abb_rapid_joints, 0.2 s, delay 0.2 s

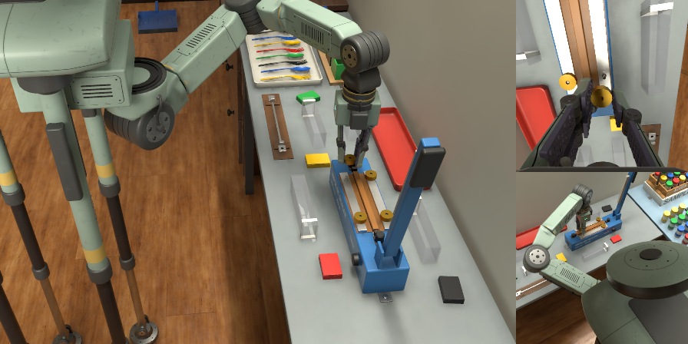R joints -46 110 77 108 67 96 -148, 662 -92 141, 0 0 -100, -99 13 0, 23. Torso joints 586. Base. Camera 354 -1019 921, 9 75 -66, 99 -11 1
MoveAbsJ [-46.4,110.2,76.5,107.9,66.6,95.6,-147.9], vmax, fine, tool0;
g_MoveTo 22.8;
Set_torso [585.6];
Set_base [0.0,0.0,0.0];

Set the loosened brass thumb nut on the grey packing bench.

MoveAbsJ [-48.6,105.2,73.0,106.3,70.3,101.5,-96.5], vmax, fine, tool0;
g_MoveTo 14.0;
Set_torso [584.5];
Set_base [0.0,0.1,0.0];
